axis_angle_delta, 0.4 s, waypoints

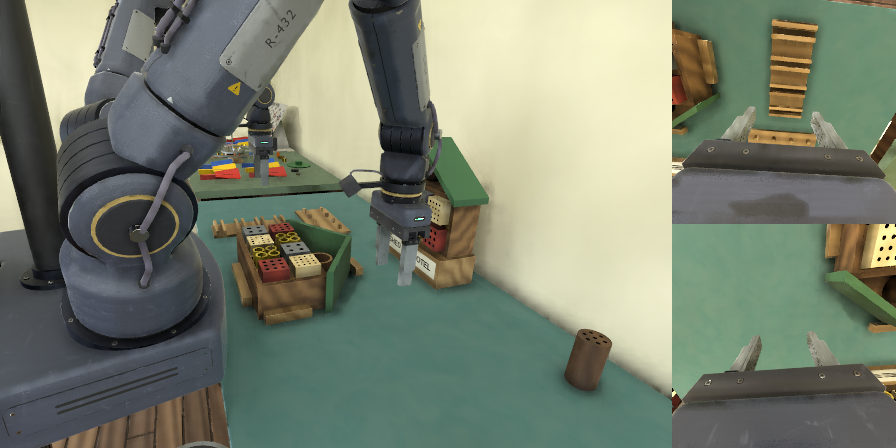R 432 -182 915, 0 0 -100, 18 98 0, 66. L 426 393 938, 0 -1 -100, 17 99 -1, 80. Base. Camera 41 -607 1201, 51 79 -35, 85 -53 4

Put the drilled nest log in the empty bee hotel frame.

right position: 9.6 -11.8 0.0; rotation: -0.33 -0.64 0.70 0.5
left position: 0.0 0.0 0.0; rotation: 0.91 0.40 0.04 0.1
base: 0.0 0.0 0.0
